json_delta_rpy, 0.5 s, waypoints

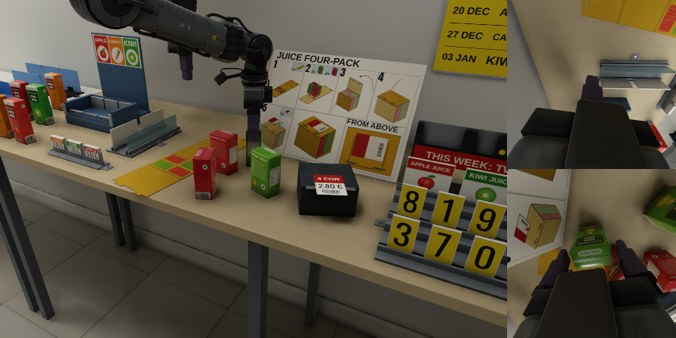R 316 -42 96, 1 0 -100, -18 -98 0, 85. L 143 225 181, 0 1 -100, -72 -69 -1, 0. Base. Camera 181 -948 458, 13 88 -46, 99 -14 1

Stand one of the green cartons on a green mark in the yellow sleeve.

{"right": {"position": {"x": 0.1, "y": 0.1, "z": 0.2}, "grip": 0.63}, "left": {"position": {"x": 0.1, "y": 0.0, "z": 0.1}}, "base": {"forward": -0.2, "left": 0.0, "turn_left": 0.0}}
